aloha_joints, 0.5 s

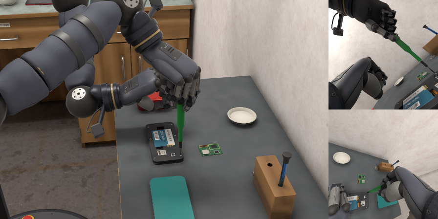R joints 20 26 -44 113 -3 -93 64, 490 -153 1023, 2 -3 -100, 94 -34 3, 2, tips 17 35 124, 17 58 125, 6 45 63, -10 43 56, -22 42 50. L joints 21 -2 -86 60 -75 -90 107, 485 -37 958, 84 25 -49, -51 3 -86, 0, tips 21 -44 80, 18 -48 125, 6 -43 74, -10 -40 67, -22 -39 60. Torso joints 920. Base. Camera 509 -868 1489, -6 83 -56, 100 7 -1
[0.371, -0.029, -1.506, 1.048, -1.306, -1.563, 1.860, 0.00, 0.021, -0.044, 0.080, 0.018, -0.048, 0.125, 0.006, -0.043, 0.074, -0.010, -0.040, 0.067, -0.022, -0.039, 0.060, 0.345, 0.445, -0.769, 1.975, -0.054, -1.626, 1.117, 0.02, 0.017, 0.035, 0.124, 0.017, 0.058, 0.125, 0.006, 0.045, 0.063, -0.010, 0.043, 0.056, -0.022, 0.042, 0.050, 0.920, 0.000, 0.000, 0.000]

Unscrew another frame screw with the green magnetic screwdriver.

[0.371, -0.029, -1.506, 1.049, -1.306, -1.563, 1.859, 0.00, 0.021, -0.044, 0.080, 0.017, -0.048, 0.124, 0.006, -0.043, 0.075, -0.010, -0.040, 0.067, -0.022, -0.039, 0.060, 0.346, 0.445, -0.768, 1.975, -0.054, -1.626, 1.116, 0.00, 0.019, 0.061, 0.112, 0.021, 0.033, 0.113, 0.006, 0.045, 0.063, -0.011, 0.042, 0.056, -0.022, 0.042, 0.050, 0.920, 0.000, 0.000, 0.000]
